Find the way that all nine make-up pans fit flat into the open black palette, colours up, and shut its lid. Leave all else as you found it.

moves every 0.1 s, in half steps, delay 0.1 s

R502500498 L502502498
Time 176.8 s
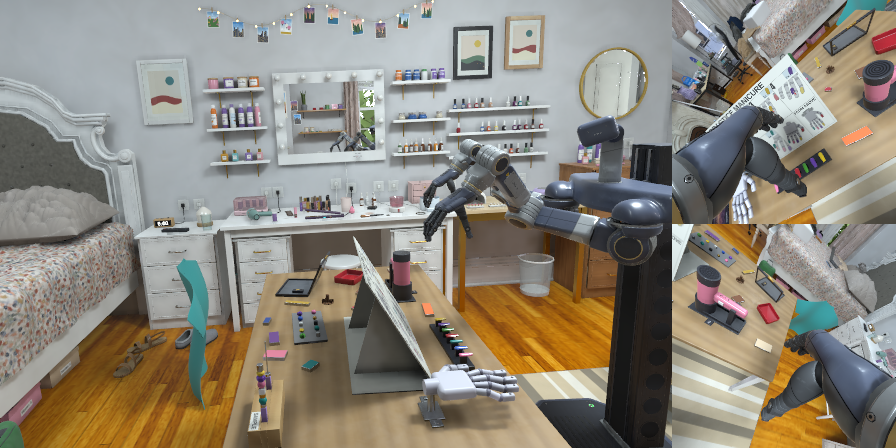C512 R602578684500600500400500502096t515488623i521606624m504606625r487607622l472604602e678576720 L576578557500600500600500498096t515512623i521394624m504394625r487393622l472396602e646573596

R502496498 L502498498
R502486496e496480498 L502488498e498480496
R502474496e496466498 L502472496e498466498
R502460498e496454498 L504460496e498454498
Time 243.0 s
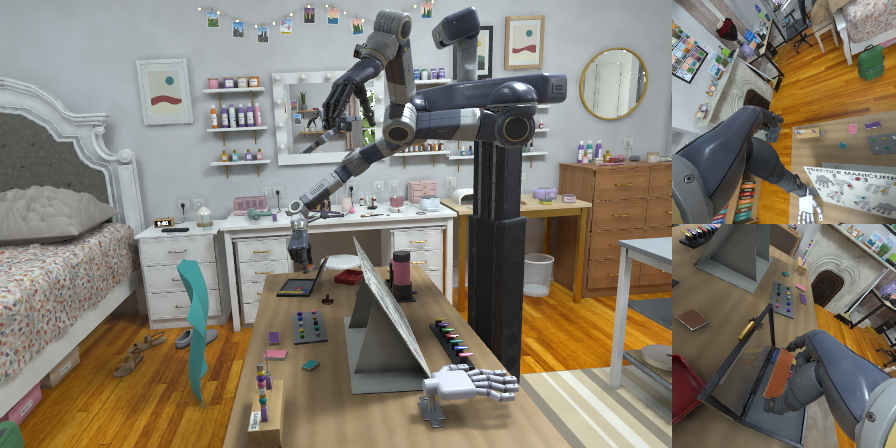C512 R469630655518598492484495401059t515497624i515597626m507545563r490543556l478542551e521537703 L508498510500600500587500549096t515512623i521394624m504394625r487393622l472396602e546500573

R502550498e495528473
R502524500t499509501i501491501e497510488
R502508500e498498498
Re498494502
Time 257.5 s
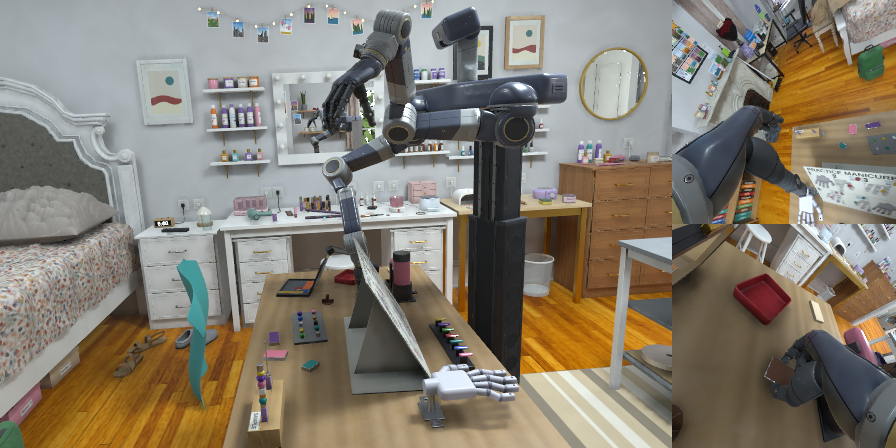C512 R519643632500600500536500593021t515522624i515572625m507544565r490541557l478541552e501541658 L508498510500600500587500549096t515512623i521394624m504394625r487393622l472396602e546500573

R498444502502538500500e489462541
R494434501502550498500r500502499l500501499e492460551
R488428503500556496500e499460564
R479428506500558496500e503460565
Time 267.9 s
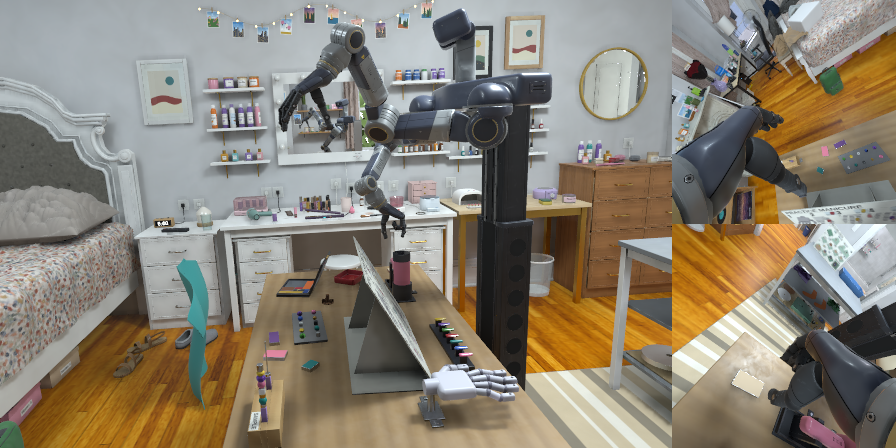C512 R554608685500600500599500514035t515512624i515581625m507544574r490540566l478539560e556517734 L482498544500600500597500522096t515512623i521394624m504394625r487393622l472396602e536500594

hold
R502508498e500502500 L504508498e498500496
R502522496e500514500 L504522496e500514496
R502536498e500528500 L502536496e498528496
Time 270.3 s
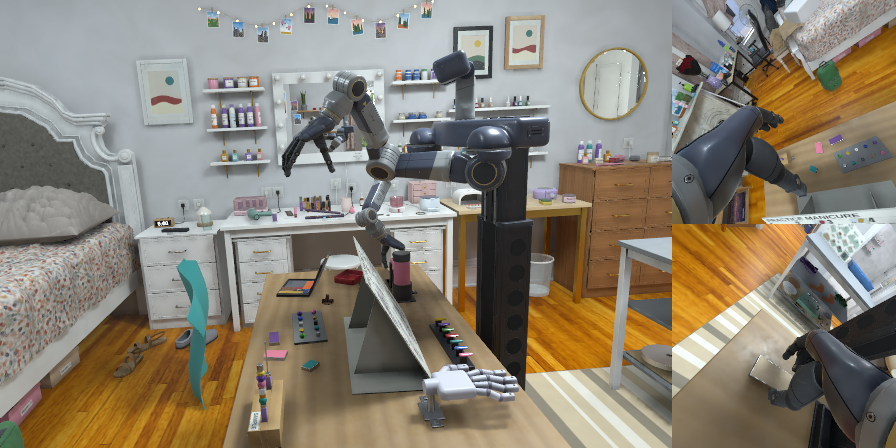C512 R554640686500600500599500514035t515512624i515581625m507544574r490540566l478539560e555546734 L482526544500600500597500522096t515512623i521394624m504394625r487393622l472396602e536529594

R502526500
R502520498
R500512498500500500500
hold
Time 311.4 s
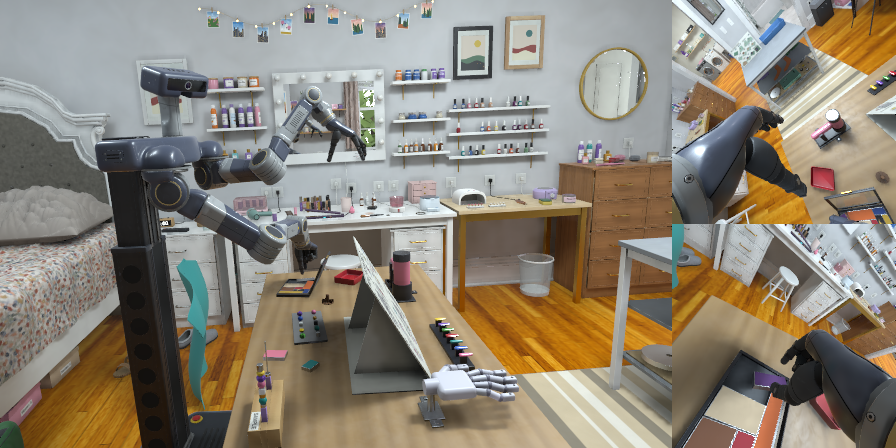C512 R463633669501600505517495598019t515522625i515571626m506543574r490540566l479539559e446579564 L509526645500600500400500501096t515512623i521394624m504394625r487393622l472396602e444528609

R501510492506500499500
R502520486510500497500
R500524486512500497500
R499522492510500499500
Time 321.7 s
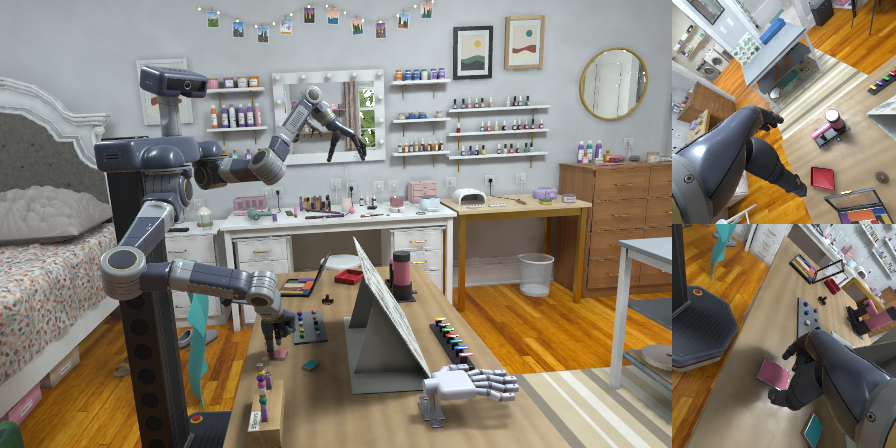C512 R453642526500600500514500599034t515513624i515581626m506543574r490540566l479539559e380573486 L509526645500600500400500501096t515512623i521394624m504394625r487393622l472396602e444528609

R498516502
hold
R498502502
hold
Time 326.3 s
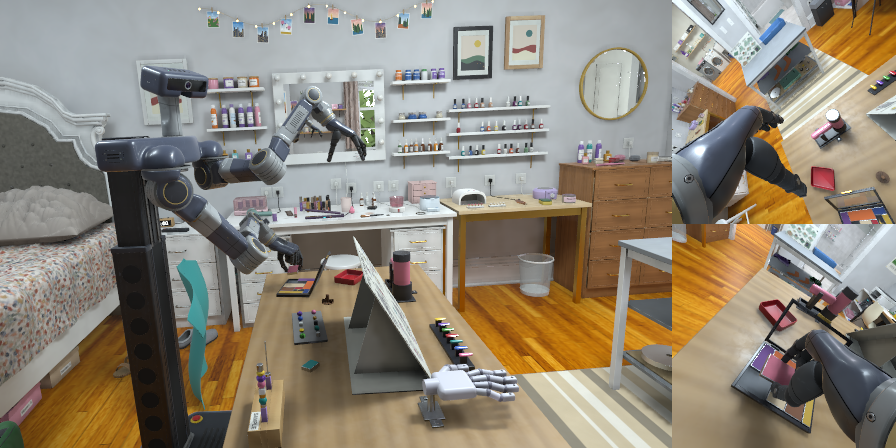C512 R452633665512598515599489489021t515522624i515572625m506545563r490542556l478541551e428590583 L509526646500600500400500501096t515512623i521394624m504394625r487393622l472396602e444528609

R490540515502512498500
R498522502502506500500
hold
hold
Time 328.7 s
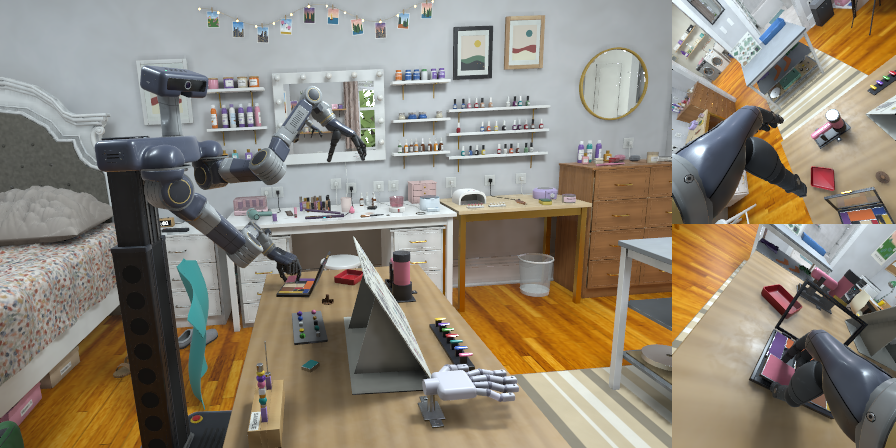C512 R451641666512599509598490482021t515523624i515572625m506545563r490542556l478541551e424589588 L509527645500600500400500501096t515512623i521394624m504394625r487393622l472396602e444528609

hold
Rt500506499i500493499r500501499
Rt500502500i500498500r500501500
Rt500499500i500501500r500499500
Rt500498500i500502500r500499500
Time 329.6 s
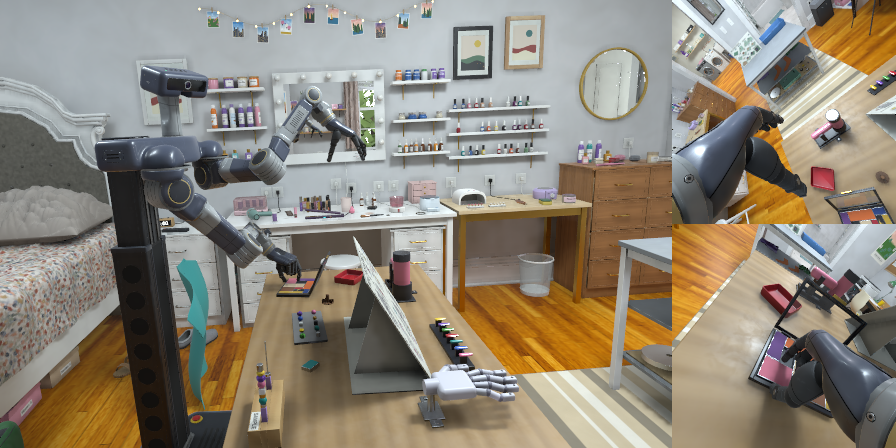C512 R451641666512599509598490482025t515520624i515575626m506544563r490541556l478541551e424589588 L509527645500600500400500501096t515512623i521394624m504394625r487393622l472396602e444528609

Rm500500506r500499507l500498505
Rt500499500m500500506l500500502
Rm500499505r500500504l500500502
Rr500500502
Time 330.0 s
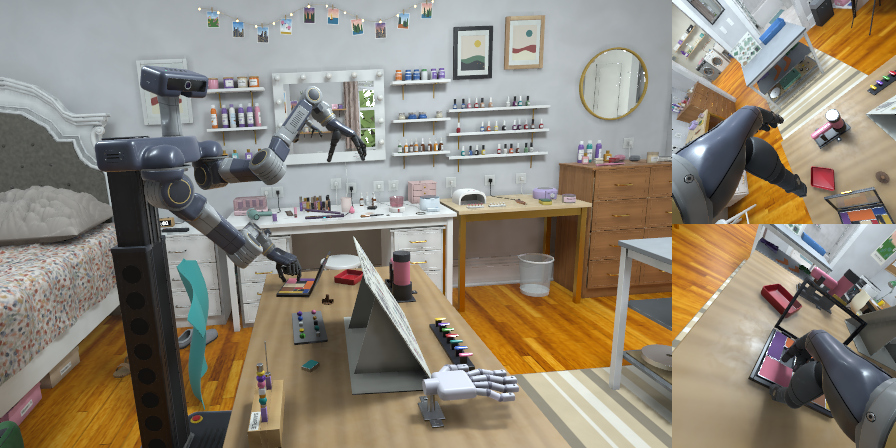C512 R451641666512599509598490482026t515518624i515575626m506544572r490540564l478539556e424589588 L509527645500600500400500501096t515512623i521394624m504394625r487393622l472396602e444528609

Rm500500502r500500502l501499502
Rl501500502
hold
R498496498
R498478496l500500501
R499456490500502500500
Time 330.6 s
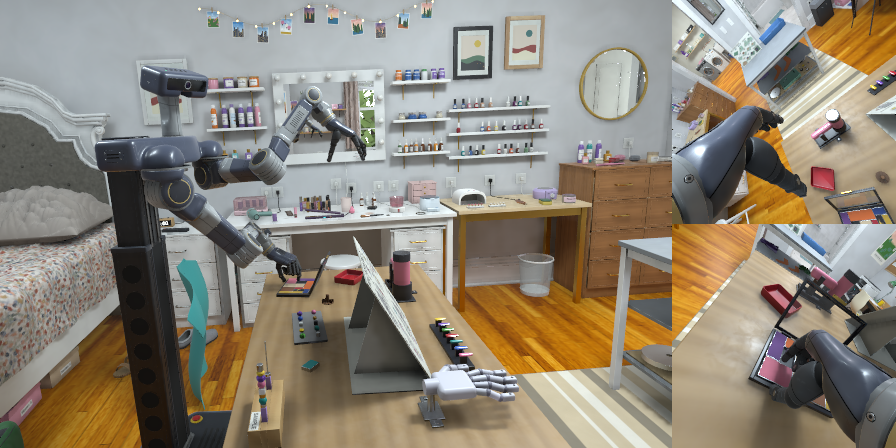C512 R451641666512599509598490482026t515518624i515575626m506543574r490540566l479539559e424589588 L509527645500600500400500501096t515512623i521394624m504394625r487393622l472396602e444528609

R504438466498506500500
R512434435498508502500
R515448405498508504500e524520428
R520466383498510502500e516528411
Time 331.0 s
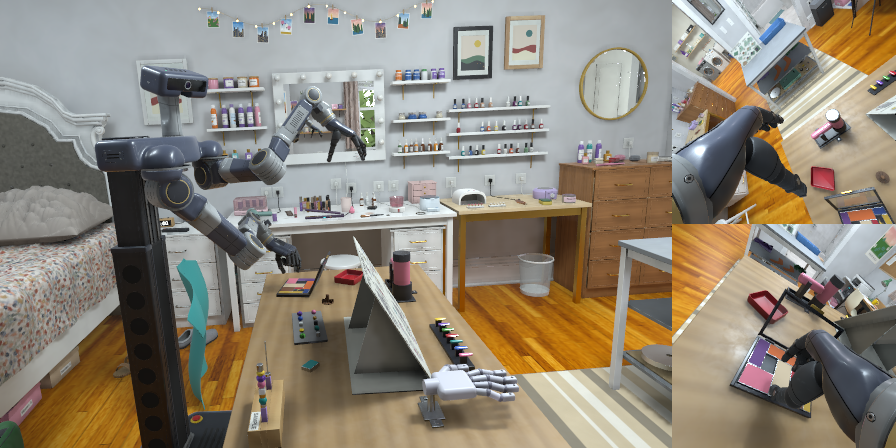C512 R452629659512599508597490479026t515518624i515575626m506543574r490540566l479539560e427590583 L509527646500600500400500501096t515512623i521394624m504394625r487393622l472396602e444528609

R521482376498510502500e501536402
R519494373498510504500e486538398
R519498373496510504500e472536398
R521500374496508502500e457534400
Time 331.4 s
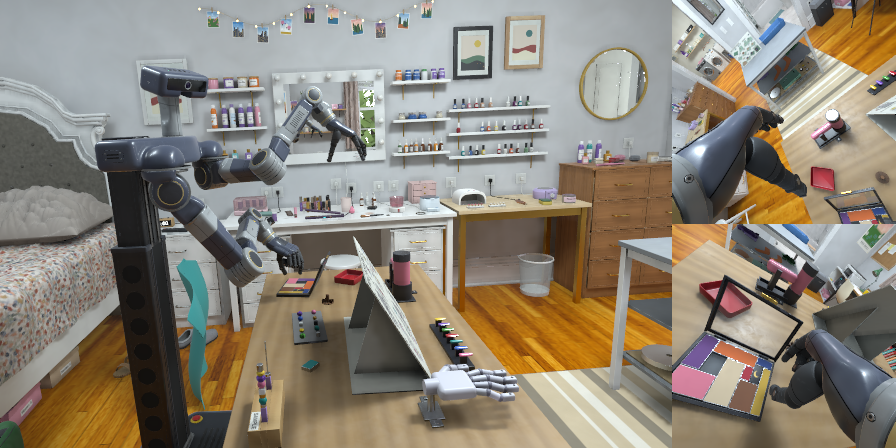C512 R456624633510599507596492472026t515518624i515575626m506543574r490540566l479539560e428598562 L509527645500600500400500501096t515512623i521394624m504394625r487393622l472396602e444528609

R521500374498510502500e443530405
R521500376498510504500e425528417
R518502377498508504500e386536444
R518502381498508502500e342542494
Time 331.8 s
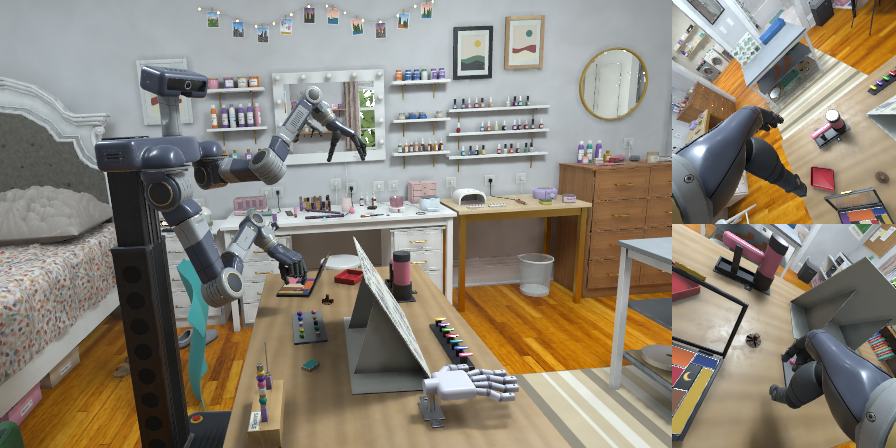C512 R462624602508600505594495465026t515518624i515575626m506543574r490540566l479539560e407607539 L509526645500600500400500501096t515512623i521394624m504394625r487393622l472396602e444528609

R517498389498510502500e322534556
R516498395496508502500e350512591
R517500391496508502500
R520502382496510502500
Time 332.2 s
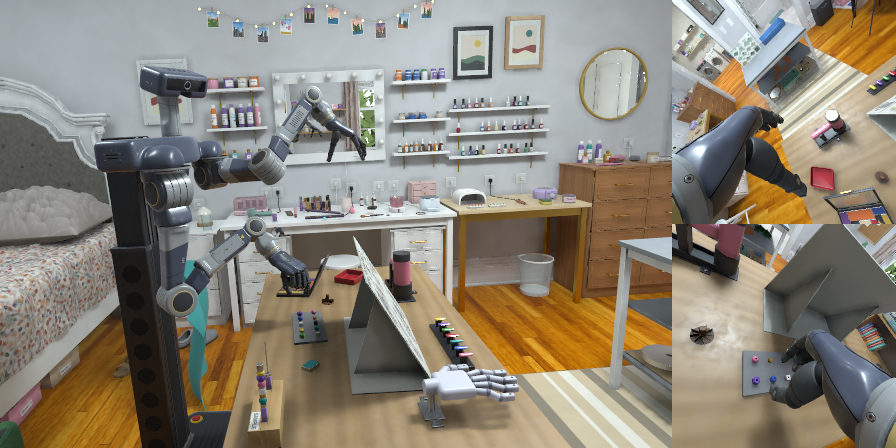C512 R465624580506600504592496460026t515518624i515575626m506543574r490540566l479539560e380611550 L508526645500600500400500501096t515512623i521394624m504394625r487393622l472396602e444528609

R523502376496510502500
R523500374498510502500
R521498374498510502500
R519498375498510502500
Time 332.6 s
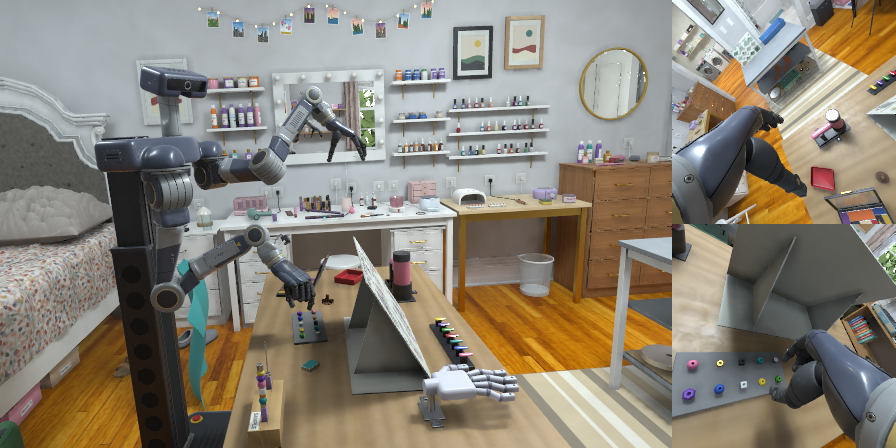C512 R470624554504600502589498454026t515518624i515575626m506543574r490540566l479539560e375610557 L509527645500600500400500501096t515512623i521394624m504394625r487393622l472396602e444528609

R520502378498510502500
R520506378498508502500
R519518385500508502500
R516536401500510502500
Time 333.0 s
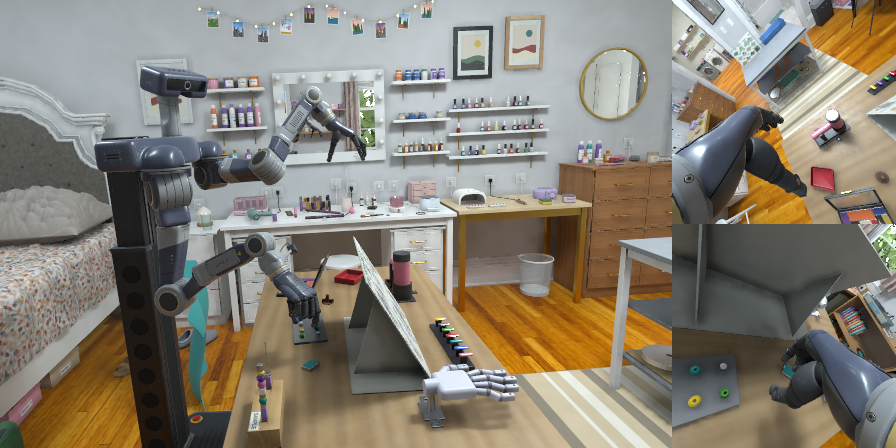C512 R474625526502600500585499448026t515518624i515575626m506543574r490540566l479539560e383611550 L509526645500600500400500501096t515512623i521394624m504394625r487393622l472396602e444528609

R510546429498508500500
R504546464498504500500
R499534490498502500500
R498514500498502500500
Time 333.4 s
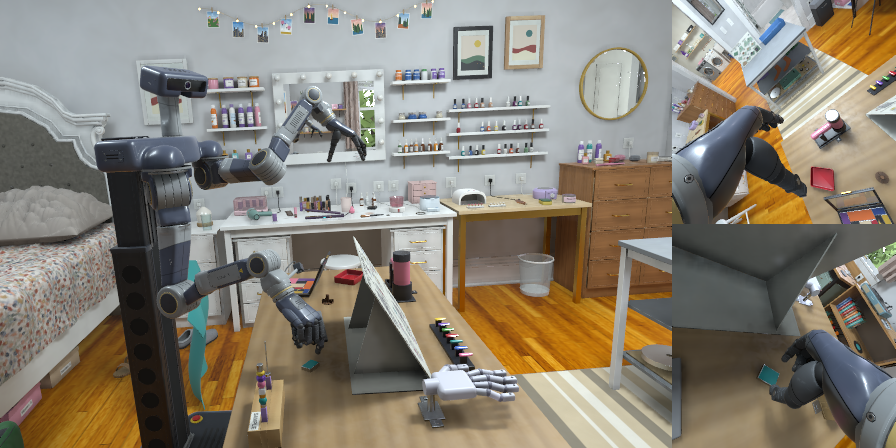C512 R477635509500600500582500443026t515518624i515575626m506543574r490540566l479539560e385611547 L509526645500600500400500501096t515512623i521394624m504394625r487393622l472396602e444528609

hold
hold
hold
hold
hold
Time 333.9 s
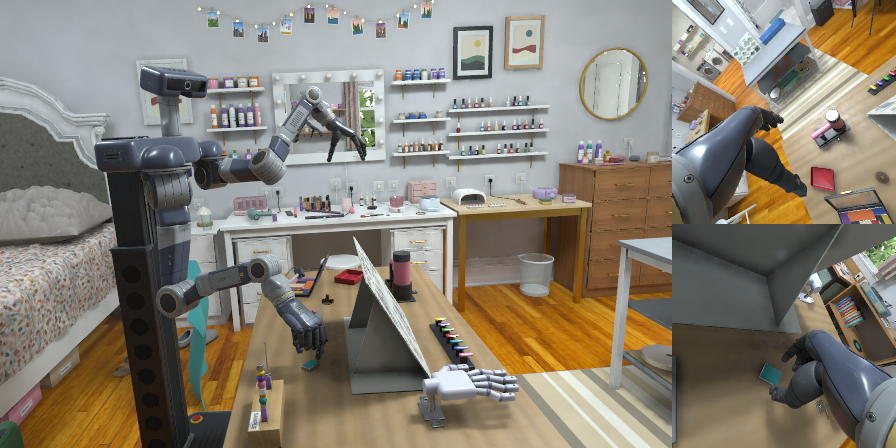C512 R477636509500600500582500443026t515518624i515575626m506543574r490540566l479539560e385611547 L509526645500600500400500501096t515512623i521394624m504394625r487393622l472396602e444528609

hold
R498498504
hold
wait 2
R502510502
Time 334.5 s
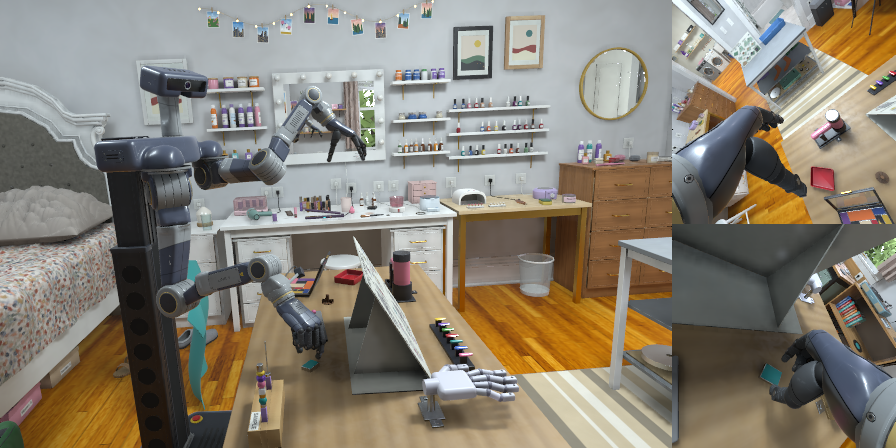C512 R477636510500600500582500443026t515518624i515575626m506543574r490540566l479539560e385611547 L509526645500600500400500501096t515512623i521394624m504394625r487393622l472396602e444528609

R502520502500498500500
R502526502500496500500
R500528502
R500524502
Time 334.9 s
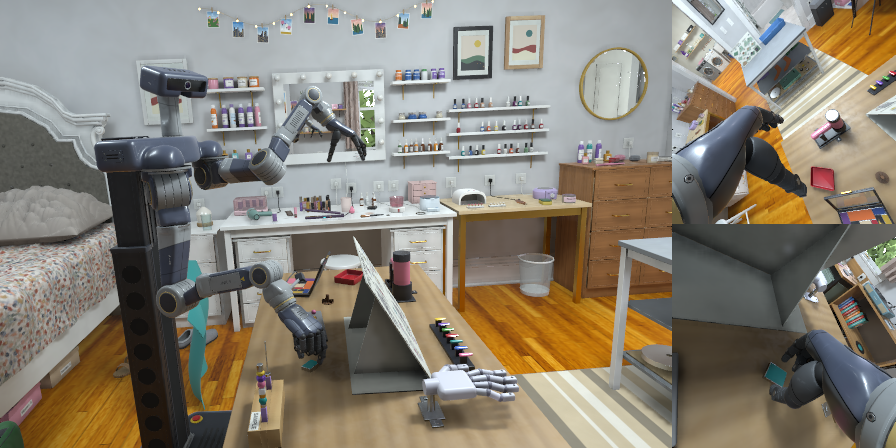C512 R478641510500600500583500444026t515518624i515575626m506543574r490540566l479539560e384611548 L509526645500600500400500501096t515512623i521394624m504394625r487393622l472396602e444528609

R498516502
hold
hold
hold
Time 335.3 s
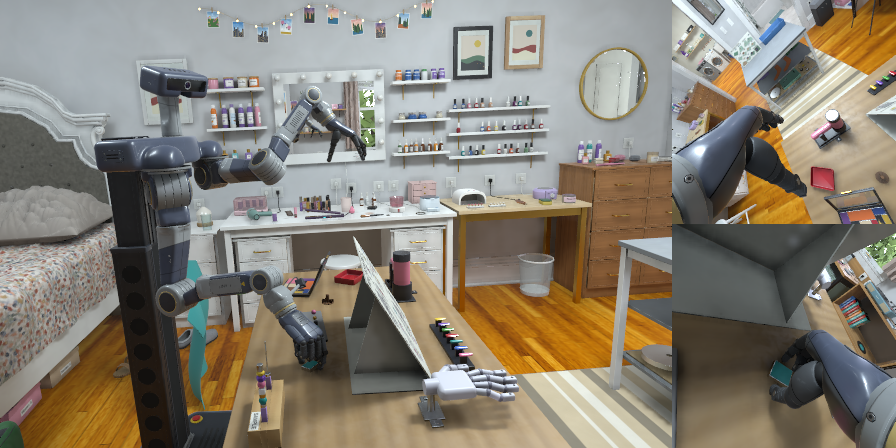C512 R478644510500600500583500444026t515518624i515576626m506543574r490540566l479539560e383611549 L509526645500600500400500501096t515512623i521394624m504394625r487393622l472396602e444528609

Rt500508500i500491500
Rt500511500i500487500
Rt500511500
Rt500504500i501495499m500500499r500500499l500500499
Rt500507498i501492497m500500497r500500497l500500498
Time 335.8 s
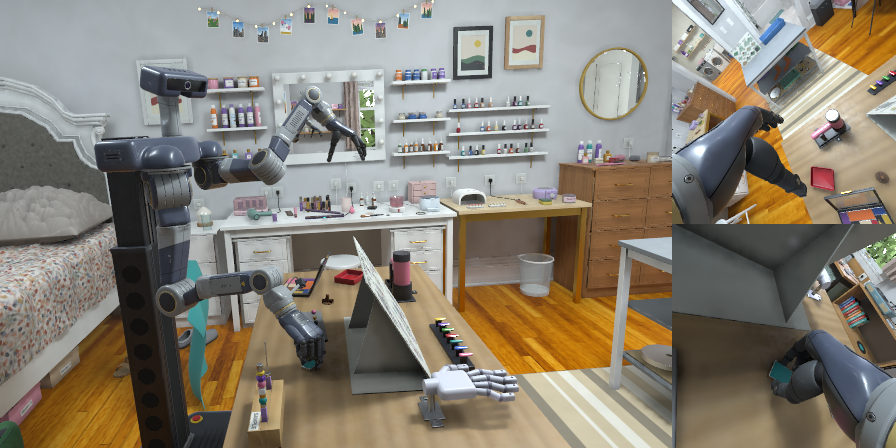C512 R478644510500600500583499444014t515526625i515567626m506543574r490540566l479539560e383611549 L509526645500600500400500501096t515512623i521394624m504394625r487393622l472396602e444528609

Rl501500497
R500500500t501510498i501490498m500500497r500500497
Rm500500497r500500497l501501497
Rm500500497r500500497
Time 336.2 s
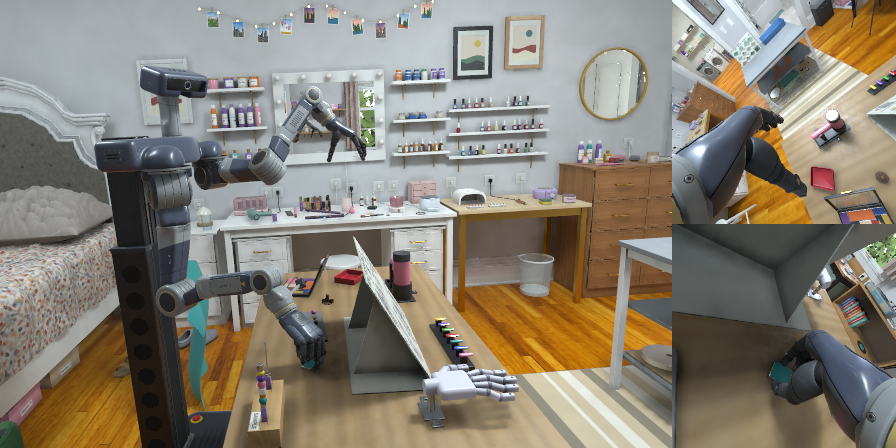C512 R478644510500600500583500444013t515526624i515566625m507544571r490540563l479539557e383611549 L509526645500600500400500501096t515512623i521394624m504394625r487393622l472396602e444528609

R498500502m500500497r500500497l500500498
Rm500500497r500501497l500500498
hold
Rm500500497r500501498l500501498
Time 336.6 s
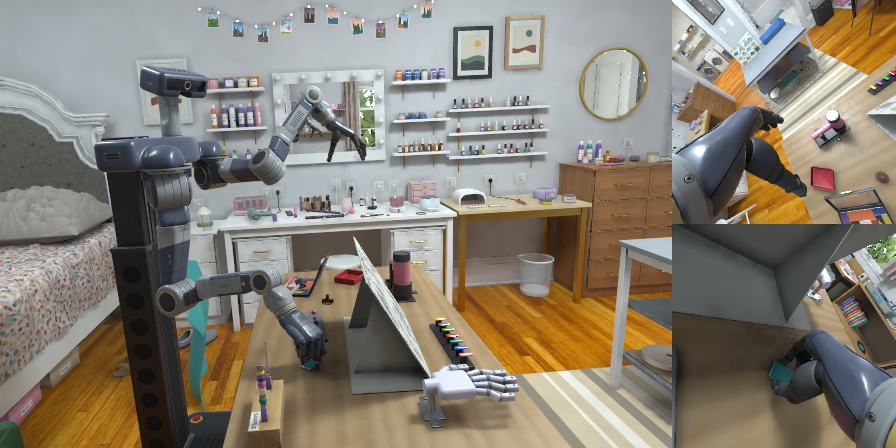C512 R478644510500600500583500444013t515526624i515566626m507544566r490541559l479540553e383611549 L509526645500600500400500501096t515512623i521394624m504394625r487393622l472396602e444528609

R498488502500498500500
R498468502502494500500
R499442510502486500500m500501498r500501499l500501499
R497418524502476500500e514498467
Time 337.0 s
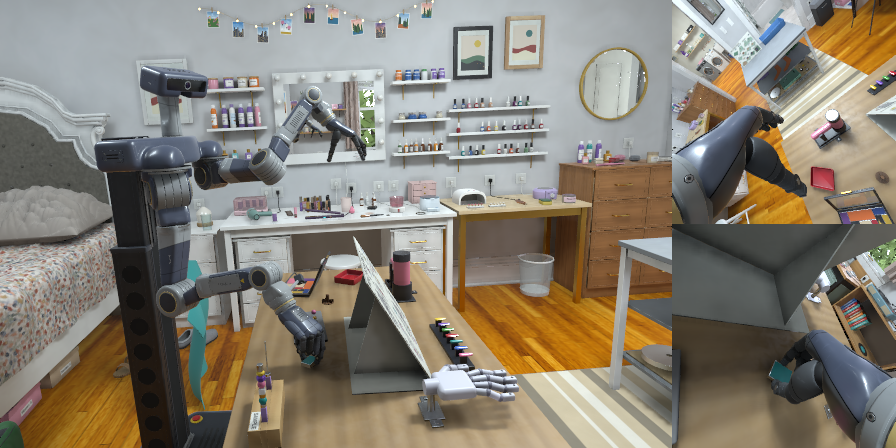C512 R478638511500600501586500449013t515526624i515566626m507544564r490541557l478541552e385611547 L509527645500600500400500501096t515512623i521394624m504394625r487393622l472396602e444528609

R492410549502466500500e514496465
R489416575504462500500r499501499
R487432597506460501500
R485450611506460501500
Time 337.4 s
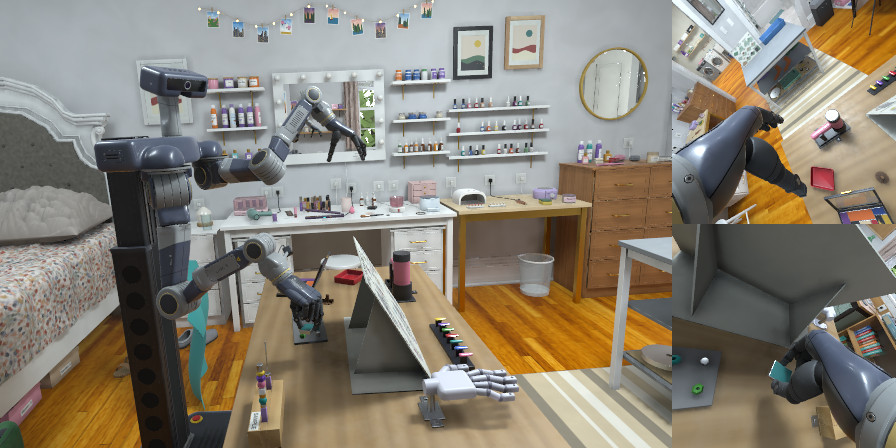C512 R476620526500600503596501474014t515527624i515566626m507545563r490542556l478541551e387611542 L508526645500600500400500501096t515512623i521394624m504394625r487393622l472396602e444528609

R486464619504460500500
R486476623504460502500
R484486623504460502500
R484492623506460503500
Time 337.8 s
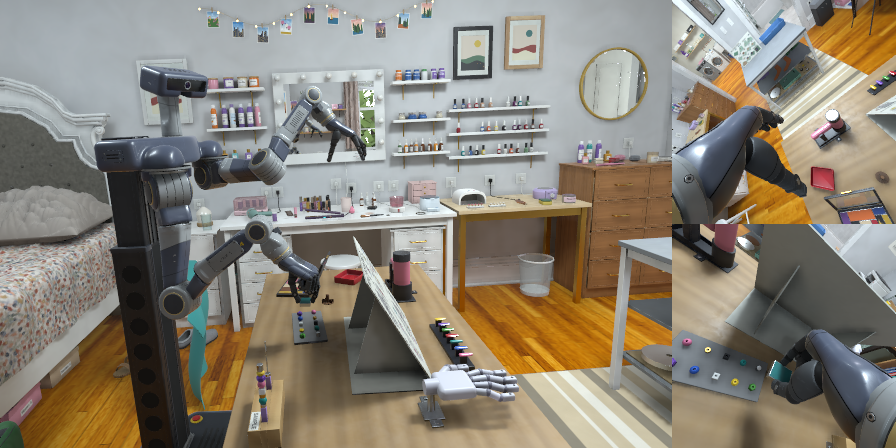C512 R473615549498600505600503500014t515527624i515566626m507545563r490542556l478541551e388611542 L509526645500600500400500501096t515512623i521394624m504394625r487393622l472396602e444528609

R484496623506460503500
R486496623504460502500e533494474
R486498623504460502500e548490469
R484500621504460502500e560486473
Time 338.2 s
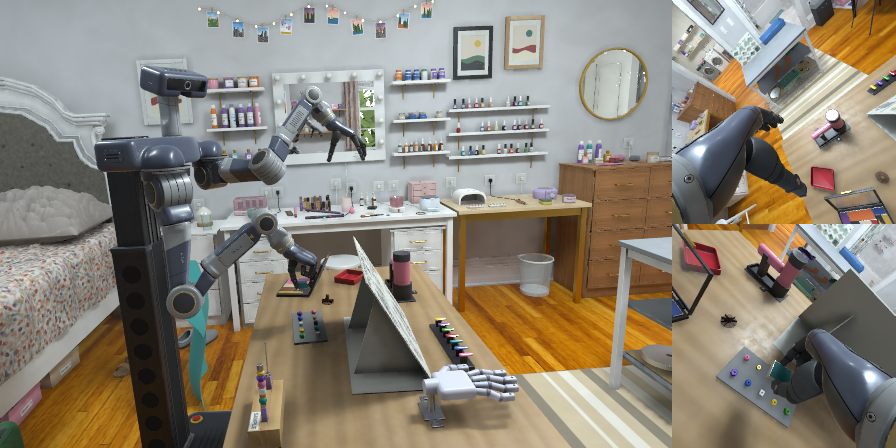C512 R471614576494600506595504530014t515527624i515566626m507545563r490542556l478541551e392610540 L509526645500600500400500501096t515512623i521394624m504394625r487393622l472396602e444528609

R484500623504460502500
R486498623504460502500
R486498623506460503500
R486498623505460505500
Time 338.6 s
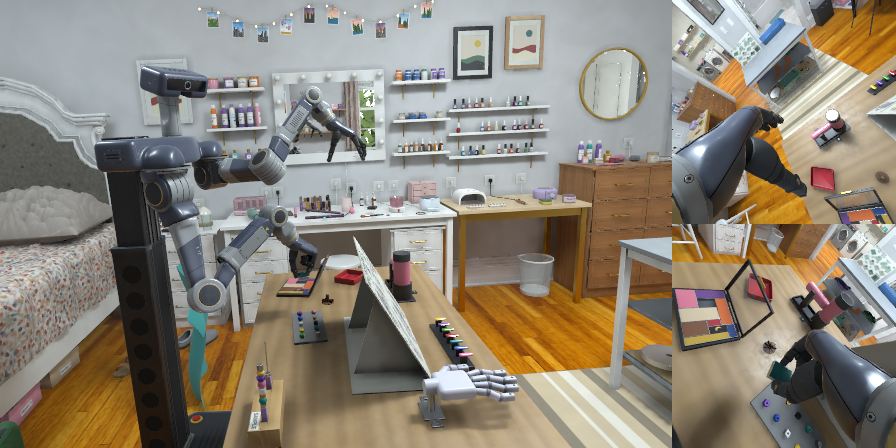C512 R467614603490599505581506558014t515527624i515566626m507545563r490542556l478541551e408606535 L509527645500600500400500501096t515512623i521394624m504394625r487393622l472396602e444528609

R486500623504462504500
R487502625504462502500
R487508625504460502500
R486516623504460502500e565456562
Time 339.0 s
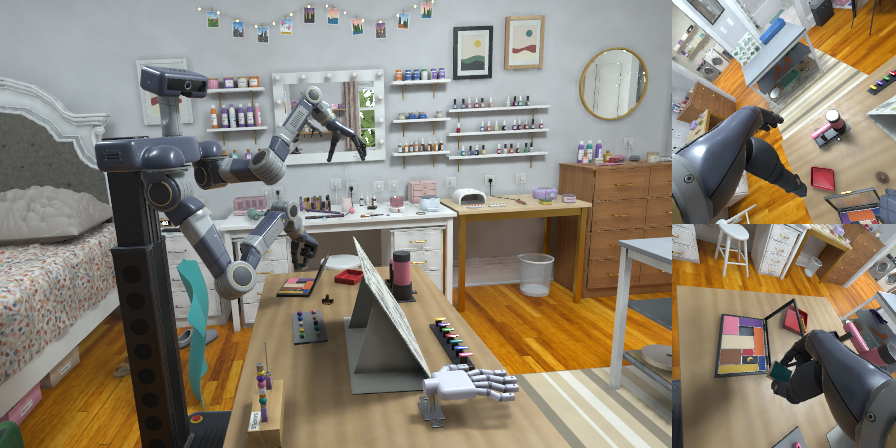C512 R464615630485599502560507579014t515527624i515566626m507545563r490542556l478541551e426599542 L509527645500600500400500501096t515512623i521394624m504394625r487393622l472396602e444528609

R486530617504460502500
R489546611504460502500
R491562594502464504500
R492576566502468502500
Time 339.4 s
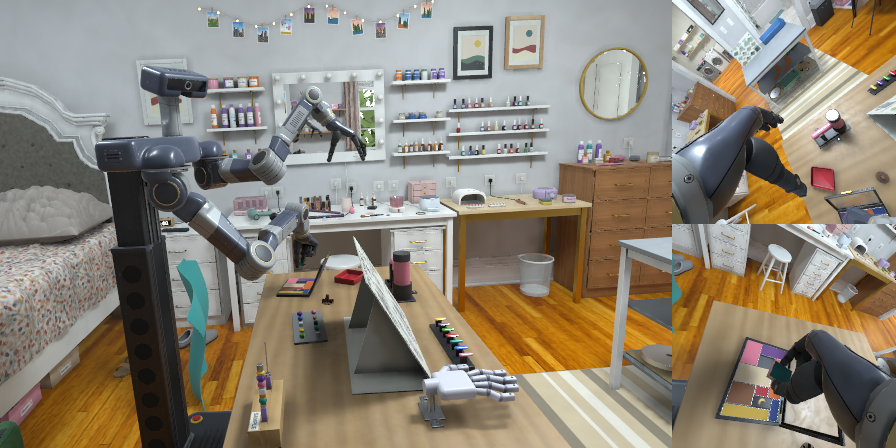C512 R461623654482598497533509594014t515527624i515566626m507545563r490542556l478541551e438590557 L509527645500600500400500501096t515512623i521394624m504394625r487393622l472396602e444528609

R495572540504474500500
R500558518504480500500
R502536504502488500500
hold
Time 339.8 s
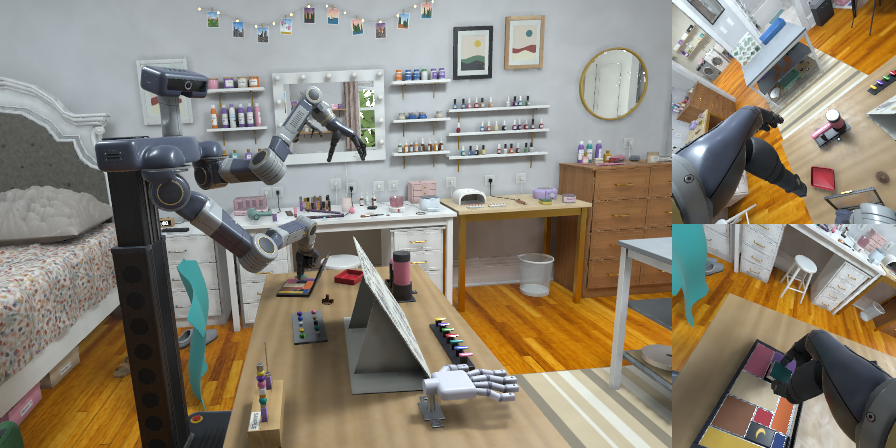C512 R461637662481598494515509598014t515527624i515566626m507545563r490542556l478541551e438587568 L509527645500600500400500501096t515512623i521394624m504394625r487393622l472396602e444528609

R500502498
hold
hold
hold
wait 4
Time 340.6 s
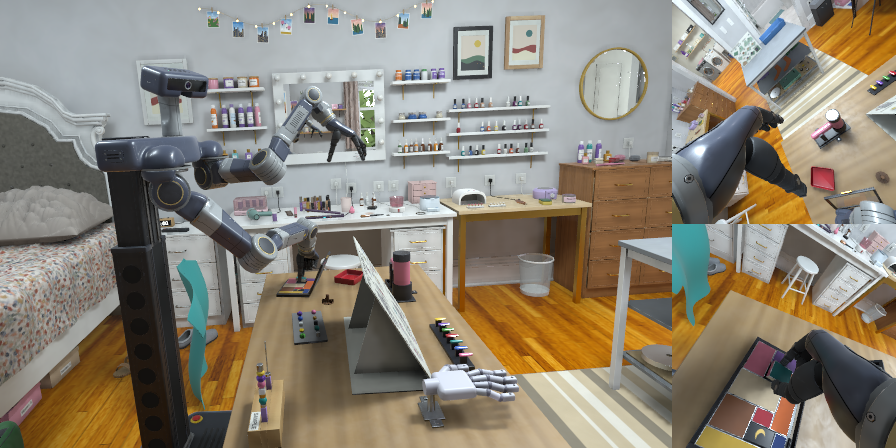C512 R461638662481598495514508599014t515527624i515566626m507545563r490542556l478541551e438587568 L509527645500600500400500501096t515512623i521394624m504394625r487393622l472396602e444528609

R498498498
hold
R498500498
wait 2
R498502502494498501500
R498502504488496503500
R498502504490496501500
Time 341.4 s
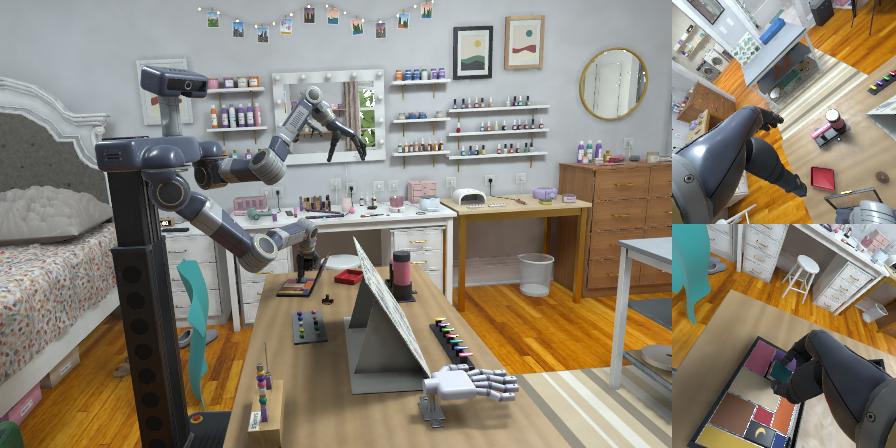C512 R461639662480598491513512598014t515527624i515566626m507545563r490542556l478541551e439586571 L509526645500600500400500501096t515512623i521394624m504394625r487393622l472396602e444528609

R498502502
hold
R500500500
hold
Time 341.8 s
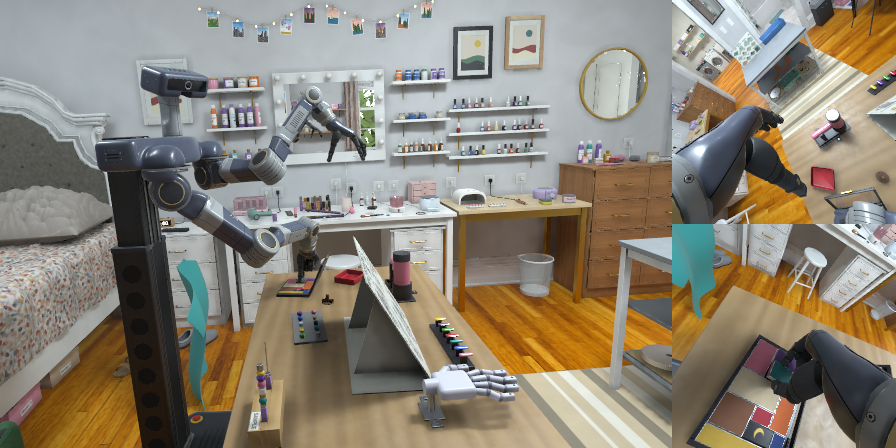C512 R461640662480597488512515598014t515527624i515566626m507545563r490542556l478541551e439585572 L509527645500600500400500501096t515512623i521394624m504394625r487393622l472396602e444528609

R498498500
hold
hold
Rt501507498i501493498
Rt500502500i500498500
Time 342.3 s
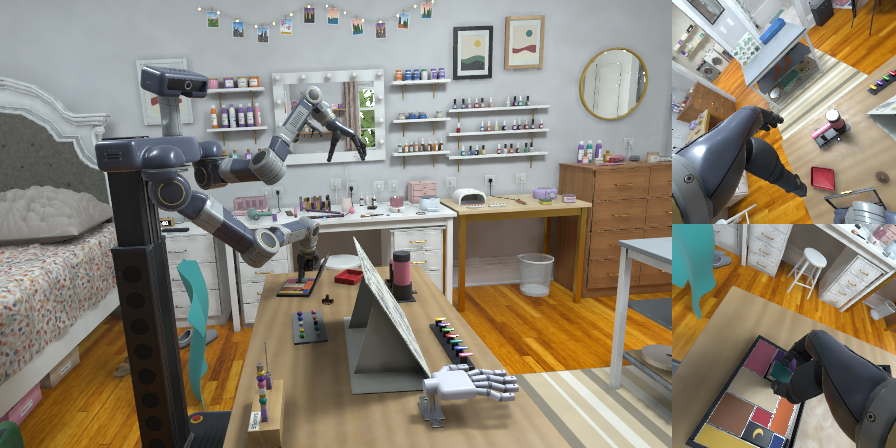C512 R461640663480597488512515598014t515527624i515566626m507545563r490542556l478541551e439585572 L509527645500600500400500501096t515512623i521394624m504394625r487393622l472396602e444528609

Rt500499500i500501500
Rt500498500i500502500
Rt500497500i500503500
Rt500496500i500503500
